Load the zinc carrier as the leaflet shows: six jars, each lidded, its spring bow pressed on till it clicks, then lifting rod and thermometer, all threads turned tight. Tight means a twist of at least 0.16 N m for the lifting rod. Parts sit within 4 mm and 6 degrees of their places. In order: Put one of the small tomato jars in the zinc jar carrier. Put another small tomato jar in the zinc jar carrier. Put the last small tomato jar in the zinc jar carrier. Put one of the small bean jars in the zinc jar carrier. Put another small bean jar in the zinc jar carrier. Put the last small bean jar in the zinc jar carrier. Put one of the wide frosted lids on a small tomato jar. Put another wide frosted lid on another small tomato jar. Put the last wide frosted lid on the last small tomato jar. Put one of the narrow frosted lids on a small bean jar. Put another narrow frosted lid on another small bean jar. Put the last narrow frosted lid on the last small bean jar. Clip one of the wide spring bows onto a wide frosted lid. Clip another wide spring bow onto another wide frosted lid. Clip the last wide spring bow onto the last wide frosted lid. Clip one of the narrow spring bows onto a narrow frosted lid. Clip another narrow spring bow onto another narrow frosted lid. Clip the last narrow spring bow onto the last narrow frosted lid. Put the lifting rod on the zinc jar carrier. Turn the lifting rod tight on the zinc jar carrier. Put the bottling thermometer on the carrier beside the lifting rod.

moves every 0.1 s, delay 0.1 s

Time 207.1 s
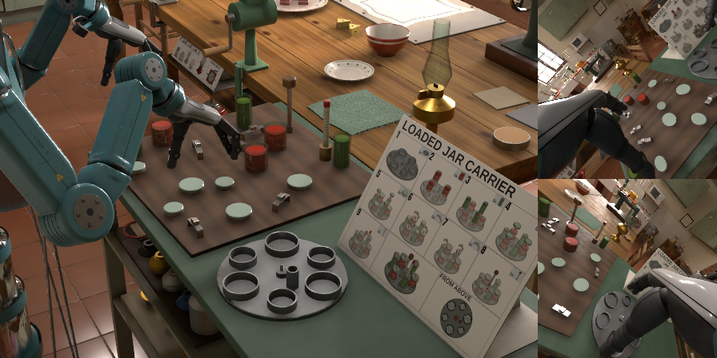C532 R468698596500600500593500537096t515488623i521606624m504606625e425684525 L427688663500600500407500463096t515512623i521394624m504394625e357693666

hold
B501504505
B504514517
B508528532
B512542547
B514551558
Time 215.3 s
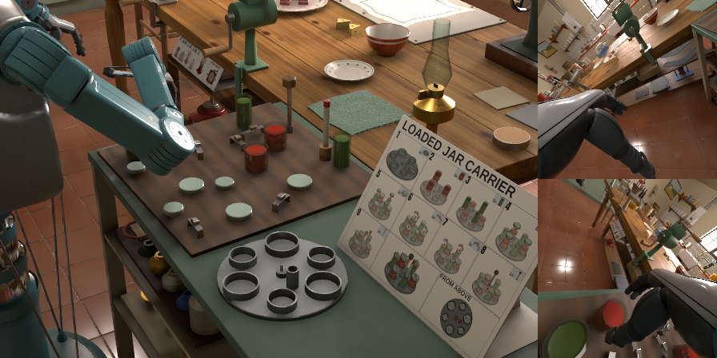C532 R433734711500600500529500596072t515503625i521590625m504590625e447707622 L364724773500600499445499416096t515512623i521394624m504394625e310725719

hold
hold
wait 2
L501500499
hold
hold
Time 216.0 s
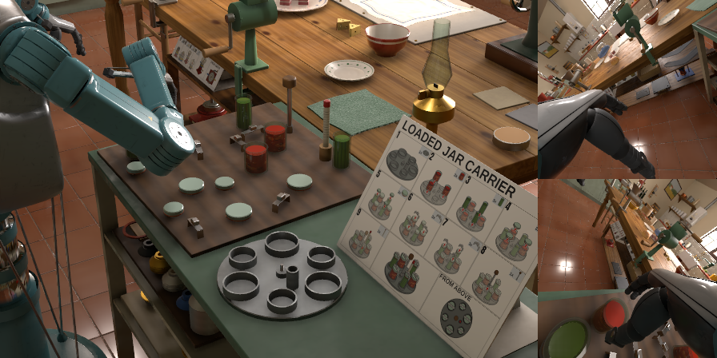C532 R433734711500600500529500596072t515503625i521590625m504590625e447707622 L364724773500600500445500416096t515512623i521394624m504394625e310725719

hold
R500510500
R500519500t500501499i500496500m500497500
R500522500t500503499m500496500
R500518500t500504500i500496500
R501511500t500505500i500496500
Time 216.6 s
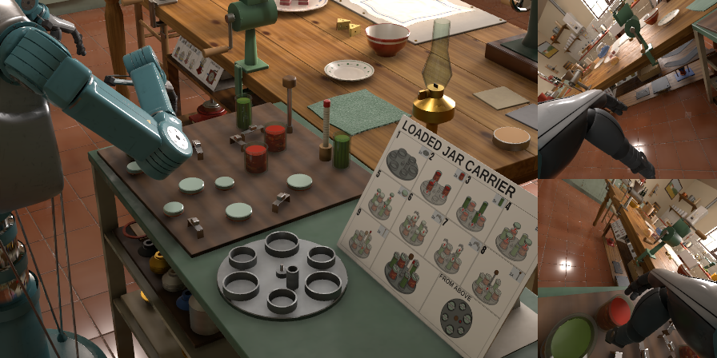C532 R433741711500600500529500596067t515505624i521587625m504587625e445710620 L364724773500600500445500416096t515512623i521394624m504394625e310725719

R500504500t500512500i500492500m500496499
R500501500t500501500i500501500m500499500
Rt500501500i500498500m500498500
Rm500495500
Ri500499500m500495500
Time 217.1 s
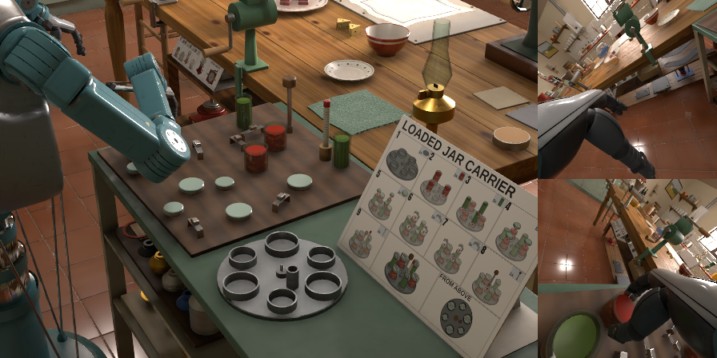C532 R433743711500600500529500596058t515511624i521583625m504584625e445710619 L364724773500600500445500416096t515512623i521394624m504394625e310725719

Ri500501500m500495500
Rt500509500i500494500m500498500
Rt501528495i500481497m500493498
Rt503543487i499471494m500487497
Rt504544485i499470492m500485496
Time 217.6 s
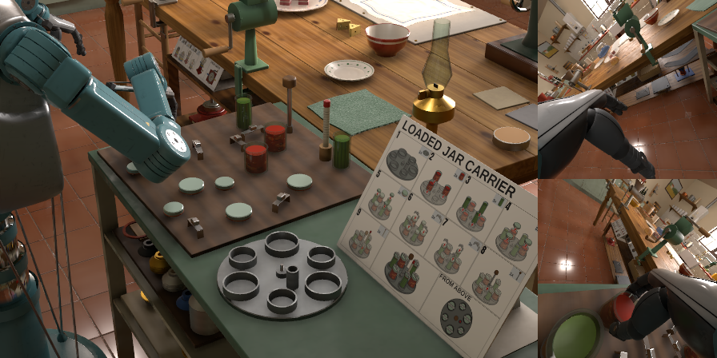C532 R433743711500600500529500596049t515515624i521580625m504579625e445710619 L364724773500600500445500416096t515512623i521394624m504394625e310725719

R500498500t504542486i499471493
R500489500t504540487i499472493m501487497
R501477500t504536489i499475494m501488497
R503465498500501500500t503529492i499479496m501491498
R507459494500503500500t502523495i499483498m500494499
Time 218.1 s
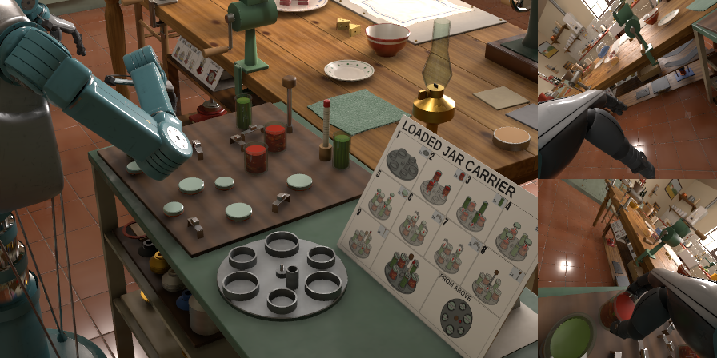C532 R433737711500600500529500596048t515516624i521580625m504579625e446709620 L364724773500600500445500416096t515512623i521394624m504394625e310725719

R520465482500509500500t502519496i499486498
R533478470500515500500t502517497i499488498m500495499
R540489463500519500500t501515498e513492467
R541496462499520500500t501520497i500485498m500494499e511493464
R542499462499520500500t502528494i500481497m500492498e508493464
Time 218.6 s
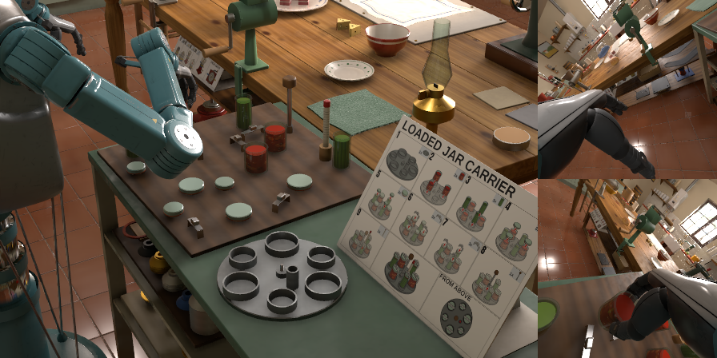C532 R449724696500600500553500585050t515515624i521580625m504579625e453703610 L364724773500600500445500416096t515512623i521394624m504394625e310725719

R542500462499519500500t503534491i499478496m501490498e506494464
R542500461500519500500i499477496e505492464
R542501461500519500500t503536489i499474494m501486497
R542500462499520499500t503535490 L500500500
R541500462499520499500t503533491i499475495m500487497
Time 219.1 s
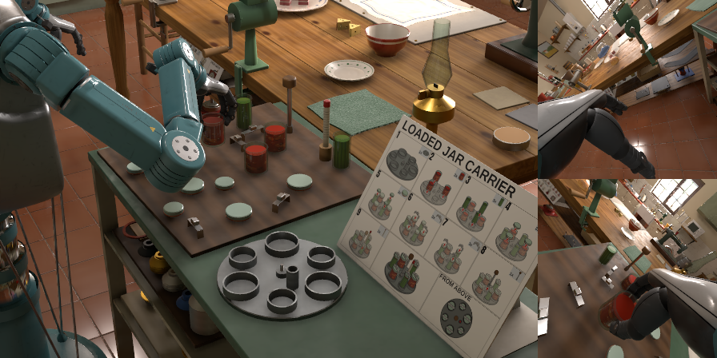C532 R469725678499600501576500564048t516516624i521580625m504578625e455700594 L364724773500600500445500416096t515512623i521394624m504394625e310725719

R541500461500519500500t502531493i499478496m500488498
R541501460500519500500t502527494i499480497m500490498
R539500459499520500500t502524495i499483497m500491498
R536500458499520499500t501520496i499485497m501493498
R533500455500519499500t501518497i499486498e498481472
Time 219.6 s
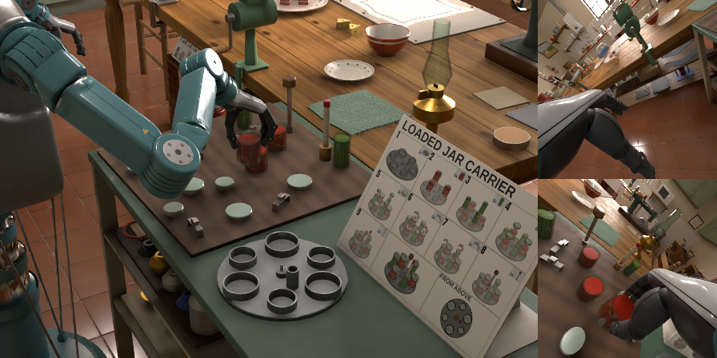C532 R490725657499600500594501533049t516515625i521579625m504578625e455694580 L364724773500600500445500416096t515512623i521394624m504394625e310725719

R530500452500519500500m501494499
R527500449500520500500t501524495i499484497m500492498
R523500448499520499500t502530493i499481496m500491498
R520501447499519500500t502533492i499479496m500490498
R518500446500519500500t503534491i500478495m501489497
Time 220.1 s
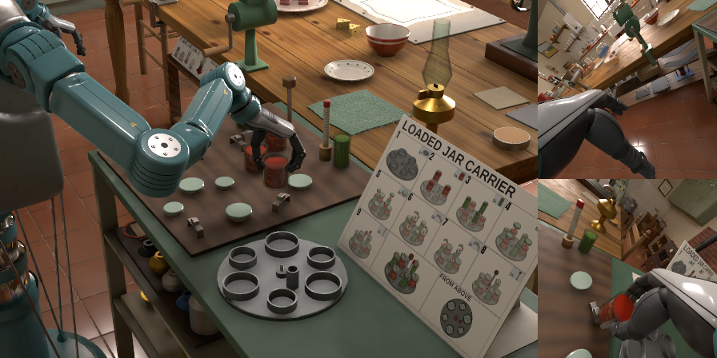C532 R504725632500600500600500499049t516514624i521579625m504578625e453684565 L364724773500600500445500416096t515512623i521394624m504394625e310725719

R517500446500520500500
R517500447499520500500t502532492i499478496
R518500447499519500500t502531493i499479496m500490498
R518500446499519500500t502528494i499481497m500491498
R517500445499520500500t502526495i499482497m500492498
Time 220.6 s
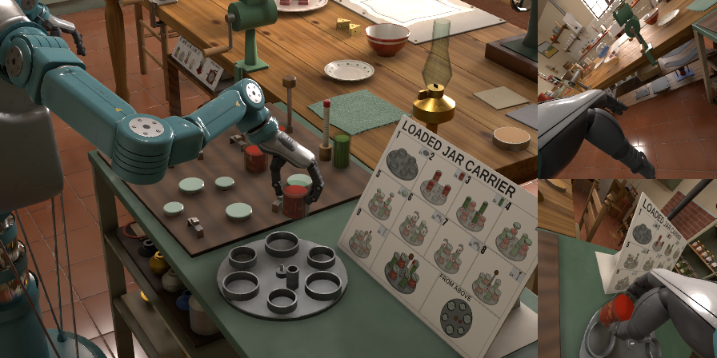C532 R513726604500600500594501465049t515515624i521579625m504578625e448670553 L364724773500600500445500416096t515512623i521394624m504394625e310725719

R516500445499520499500t502524495i499484497
R517502446499520499500t501523496i499485498m501493499
R517506447499519500500t501522496e496504498
R515512453500517500500t501523495i499484497e499502500
R512517462500514500500t502524495i499483497m500492498e501500501
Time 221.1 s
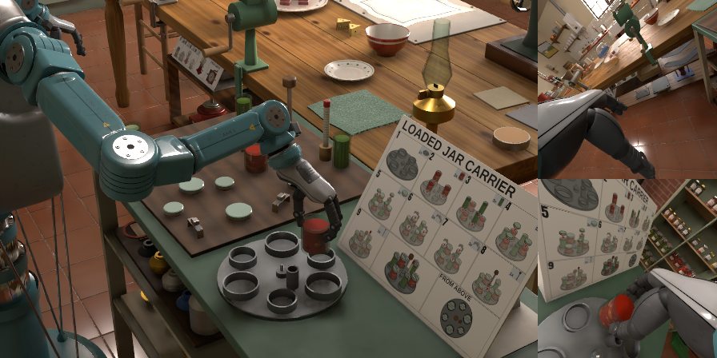C532 R522728576500600500576501435049t515514624i521579626m504578626e443677550 L364724773500600500445500416096t515512623i521394624m504394625e310725719

R507519477499508500500t502526495i499482497m500491498e502503503
R503518491t502529493i499480496m500490497e501505503
R500512499t502530493e500502501
hold
hold
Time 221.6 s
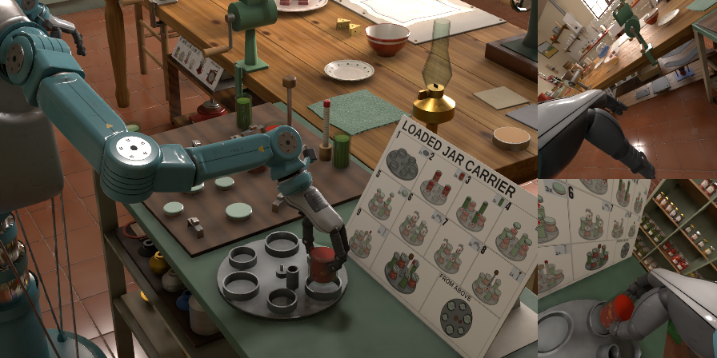C532 R525736568500600500569500428049t515515624i521579625m504578625e443678551 L364724773500600500445500416096t515512623i521394624m504394625e310725719

hold
R501504501t502528494
R501510502
R501513502t502527494i499482497m501491498
R500513501
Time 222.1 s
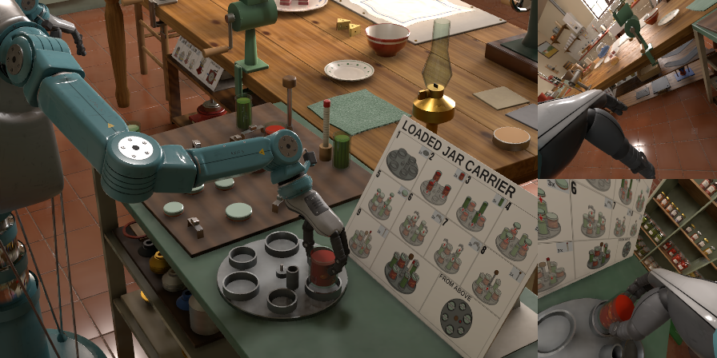C532 R525738568500600500569500428049t515514624i521579625m504577625e443678551 L364724773500600500445500416096t515512623i521394624m504394625e310725719

R500511500
R500510500t501520497i500487498m500494499
R500506500t500507500i500495500m500498500
Rt500499500i500501500m500501500
Rt500499500
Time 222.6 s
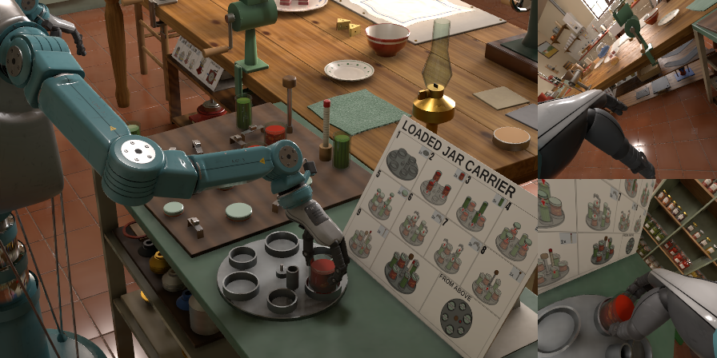C532 R525743568500600500569500428052t515512625i521580626m504579625e444680553 L364724773500600500445500416096t515512623i521394624m504394625e310725719

Rt500499500i500502500m500502500
Rt500499500i500502500m500502500
Rt500497500i500504500m500503500
Ri500502500
R500498500t500496500i500502500m500504500
R500490501t500494500i500505500m500507500
R500480503500499499500t500496500
R497474516500495500500
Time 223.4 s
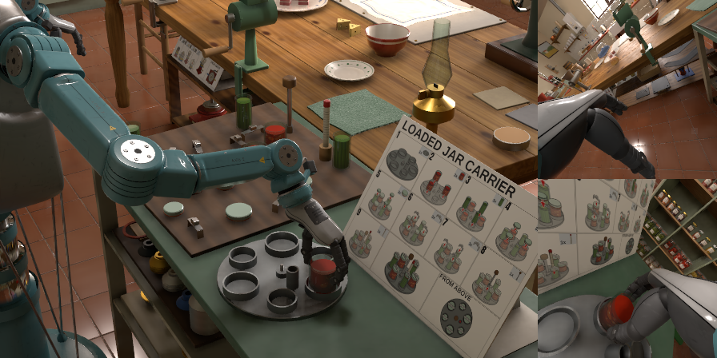C532 R525742568500600500569500428063t515507625i521585626m504585625e444680552 L364724773500600500445500416096t515512623i521394624m504394625e310725719

R495475531500490500500t500498500i500503500m500503500
R493482544500486500500e507490502
R492490552500483500500e510488504
R491496555501482501500e513489508
R491499556501481501500
